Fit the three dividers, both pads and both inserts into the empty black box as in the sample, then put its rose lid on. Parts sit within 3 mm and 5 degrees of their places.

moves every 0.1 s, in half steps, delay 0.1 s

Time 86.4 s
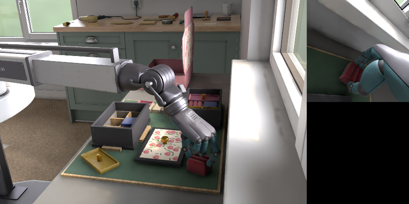C523 R524613428501600500581500442048t515514622i524577623m506577623r492528569l484530559e478565455

R500486500
R500464500
R489444511500506500500r500500497
R474436526500514500500
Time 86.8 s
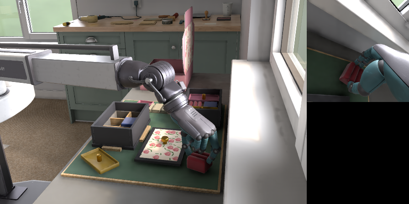C523 R524610428501600500581500442048t515514622i524577623m506577623r492528566l483531557e478561455

R457444539500524502500
R444466551500530502500
R438482559500534500500
R439488561500536500500
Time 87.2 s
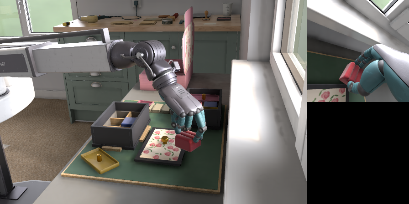C523 R515598436500600500571500429048t515514622i524577623m506577623r492528565l483531556e471552466

R436488559502536502500
R437488561502534502500
R437488561500534502500
R437488561500536502500
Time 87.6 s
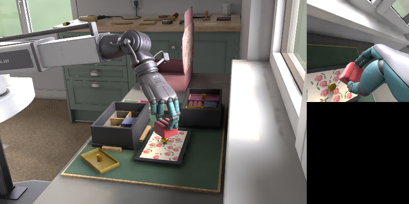C523 R501596449501600500550500413048t515514622i524577623m506577623r492528565l483531556e462550483

R436488559502536502500
R436488559502536502500
R437490561502536504500
R436490559502536504500
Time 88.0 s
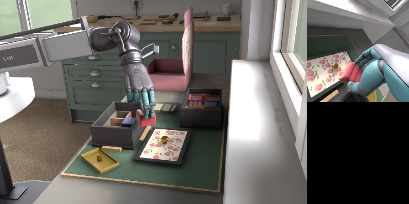C523 R487593462501600500525500403048t515514622i524577623m506577623r492528565l483531556e453548498

R436488559500534502500
R438488559500534502500
R438492559502536502500
R440498559502534502500
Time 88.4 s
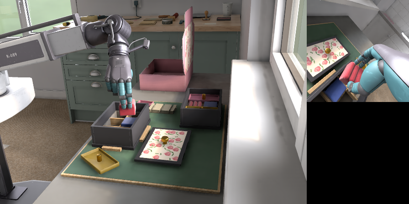C523 R473590476501600500499500400048t515514622i524577623m506577623r492528565l483531556e446546511

R449510546502528502500
R468528529502518502500
R487530513502510502500
R496516504
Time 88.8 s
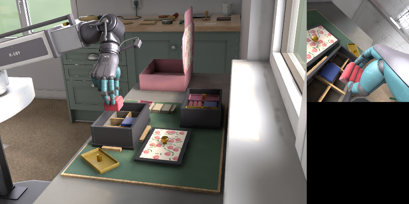C523 R462592486502600500479501402048t515514622i524577623m506577623r492528565l483531556e440548519

R500504500500500502500
hold
hold
hold
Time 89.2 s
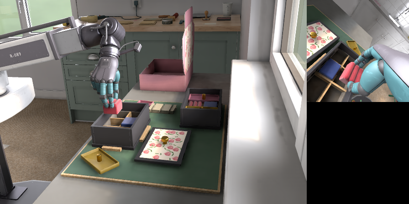C523 R462594486501600501477501403048t515514622i524577623m506577623r492528565l483531556e441549520

R502500498
hold
R502502498
hold
R502500498
hold
R500502498
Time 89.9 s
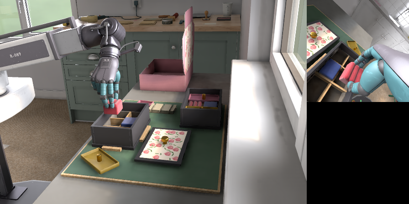C523 R462594486501600501477501403048t515514622i524577623m506577623r492528565l483531556e441549520

R500520498502502500500
R500536498
R502542498
R502540498
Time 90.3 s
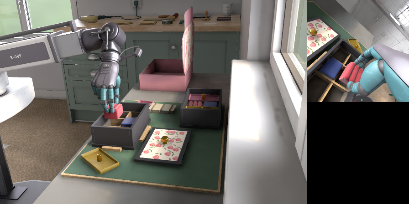C523 R462599486501600501476501403048t515514622i524577623m506577623r492528565l483531556e441552519

R502532498
R500526500
R500528500
R500530500
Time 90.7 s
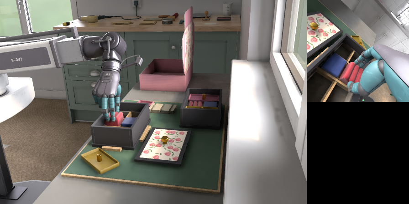C523 R462606486501600501476501403048t515514622i524577623m506577623r492528565l483531556e441558519

R500520498
Rt500522495i500489499r500501498
hold
R502500500
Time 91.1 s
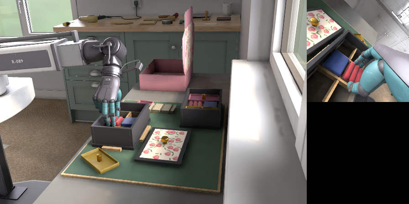C523 R462610486501600501476502403048t514514622i524577623m506577623r492529565l483531556e440562519

hold
hold
Rt501511499i499495500m500494499r500500499
R502502498t501500500i500501500m499500500r500500501l501500500
Rt500499500m500501500r499500500l501500500
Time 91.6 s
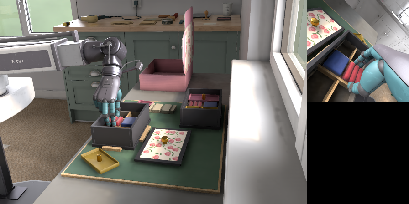C523 R462610486501600501477502403049t514514622i524577623m506577623r492529564l483531556e440562519

Rr500500499l499500500
Rt500499500i500501500m500501500r500500499l499500500
R500496500
R500476502t500495500i500505500m500505500r500500501l501500501
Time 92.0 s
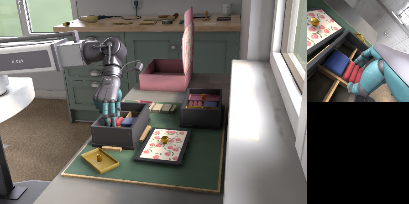C523 R462610486501600501476502403052t514512622i524579623m506579623r492529565l482531556e441562519

R505454508500498500500t501503500i499499500m500498500r499503513l500501515
R514450527500494500500t501508500i499494500m500493500
R522458548500490500500t501513500i499490500m500489500
R527472566500488500500t500511500i500490500m500489500
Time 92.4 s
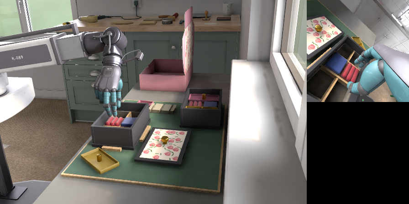C523 R464601490501600501480501402046t515516623i524577623m506576623r491531577l482532568e441556522

R532486574500486500500i500493500m500495500
R534496578500484500500i500493500m500494500
R534500580500482500500t500503500
R534502580500482500500t500505500m500497500
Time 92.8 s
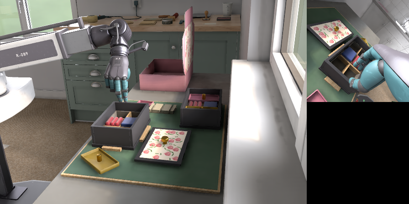C523 R470598507501600501491501400028t515524623i524567623m506567623r491532578l482532570e444552535

R534502580500484500500t500508498i500496499m500496499r500499499
R532506578500484500500t500504500i500500499m500500499
R532514572500484500500t500501500i500501500m500501500
R527524562500486500500
